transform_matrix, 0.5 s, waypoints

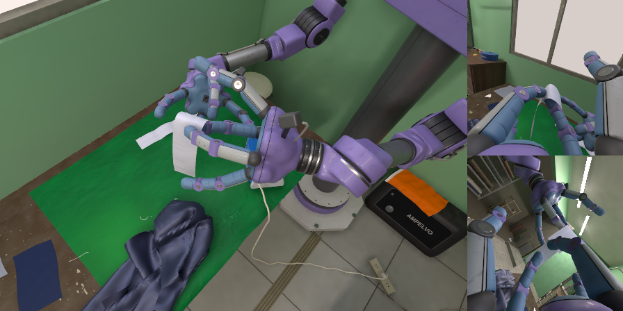R 711 -40 339, 34 89 30, 86 -42 29, 195, tips 0 -110 179, 20 0 179, 0 109 179, -19 0 179. L 776 44 442, 74 -67 0, -35 -39 85, 195, tips 0 110 179, 10 0 178, 0 -110 179, -9 0 178. Camera 871 309 810, -30 -44 -85, -88 48 6
right matrix: -0.381 0.861 0.336 0.711 -0.162 -0.420 0.893 -0.040 0.910 0.286 0.300 0.339; gripper: 0.195; thumb: 0.000 -0.110 0.179; index: 0.020 0.000 0.179; middle: 0.000 0.109 0.179; ring: -0.019 0.000 0.179
left matrix: 0.569 -0.354 0.742 0.776 0.628 -0.395 -0.671 0.044 0.530 0.848 -0.002 0.442; gripper: 0.195; thumb: 0.000 0.110 0.179; index: 0.010 0.000 0.178; middle: 0.000 -0.110 0.179; ring: -0.009 0.000 0.178

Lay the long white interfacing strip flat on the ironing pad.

right matrix: -0.286 0.874 0.393 0.725 -0.314 -0.473 0.823 -0.051 0.905 0.112 0.410 0.331; ring: -0.020 0.000 0.178
left index: 0.005 0.000 0.176; ring: -0.005 0.000 0.175
